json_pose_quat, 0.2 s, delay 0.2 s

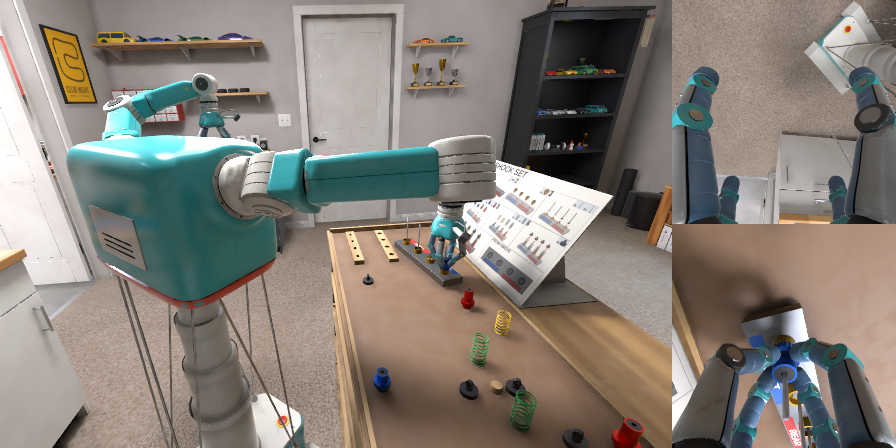R 402 -509 926, 0 0 -100, 15 99 0, 15, tips 0 -14 122, 16 0 123, 0 15 123, -15 0 123. L 368 328 1179, -1 0 -100, 0 -100 0, 126, tips 0 73 123, 73 0 123, 0 -73 123, -73 0 123. Base. Camera -344 -677 1327, 77 52 -37, 55 -83 -4
{"right": {"position": [0.402, -0.509, 0.926], "rotation": [0.002, 0.073, 0.997, 0.000], "gripper": 0.015, "thumb": [0.000, -0.014, 0.122], "index": [0.016, 0.000, 0.123], "middle": [0.000, 0.015, 0.123], "ring": [-0.015, 0.000, 0.123]}, "left": {"position": [0.368, 0.328, 1.179], "rotation": [0.001, 1.000, 0.000, -0.006], "gripper": 0.126, "thumb": [0.000, 0.073, 0.123], "index": [0.073, 0.000, 0.123], "middle": [0.000, -0.073, 0.123], "ring": [-0.073, 0.000, 0.123]}, "base": [0.000, 0.000, 0.000]}

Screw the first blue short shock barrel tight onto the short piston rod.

{"right": {"position": [0.402, -0.510, 0.925], "rotation": [-0.001, 0.433, 0.901, -0.002], "gripper": 0.001, "thumb": [0.000, -0.003, 0.117], "index": [-0.003, 0.000, 0.112], "middle": [0.000, -0.003, 0.112], "ring": [0.004, 0.000, 0.112]}}
